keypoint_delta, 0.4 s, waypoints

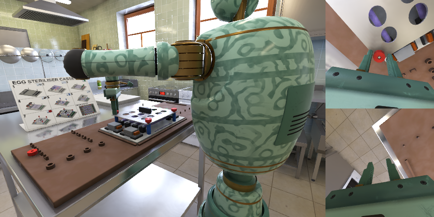R 308 159 1186, 0 100 0, -84 0 -53, 34. L -247 220 794, 0 100 0, 7 0 -100, 37. Base. Camera 323, -1 26 97, 100 3 0

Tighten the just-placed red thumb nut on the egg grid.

R500500500 L500501501487499538512499461 B500500500
